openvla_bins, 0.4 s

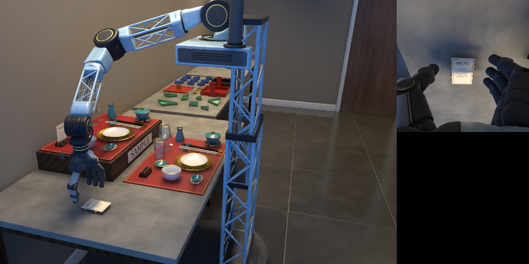R -457 234 1423, -2 92 38, 33 -36 88, 107, tips 0 -67 176, 30 64 178, 0 64 178, -30 64 178. Base. Camera 826, 2 -93 -37

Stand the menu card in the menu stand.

127 157 141 128 126 127 150 128 131 128 128 124 128 128 124 128 128 124 128 128 128 128
